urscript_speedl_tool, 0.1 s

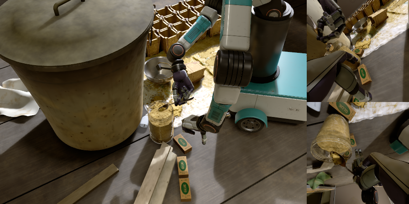R 56 962 907, -24 4 -97, 54 84 -10, 0, tips 15 41 121, 23 53 121, 6 55 122, -8 29 64, -17 31 56. L 127 1086 840, 0 100 0, 61 0 -80, 93, tips 15 10 122, 24 -103 119, 7 -105 122, -9 -31 78, -18 -32 70. Camera 1204, -3 72 69, 100 4 0

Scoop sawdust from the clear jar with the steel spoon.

speedl(in_tool([0.023, -0.031, 0.000, 0.17, 0.05, 0.66]), a=5) # right
rq_move(255) # right
set_thumb([0.000, 0.000, 0.000]) # right
set_index([0.000, 0.000, 0.000]) # right
set_middle([0.000, 0.000, 0.000]) # right
set_ring([0.000, 0.000, 0.000]) # right
set_little([0.000, 0.000, 0.000]) # right
speedl(in_tool([0.002, 0.005, 0.000, 0.00, 0.00, 0.00]), a=5) # left
rq_move(0) # left
set_thumb([0.000, 0.000, 0.000]) # left
set_index([0.000, 0.000, 0.000]) # left
set_middle([0.000, 0.000, 0.000]) # left
set_ring([0.000, 0.000, 0.000]) # left
set_little([0.000, 0.000, 0.000]) # left
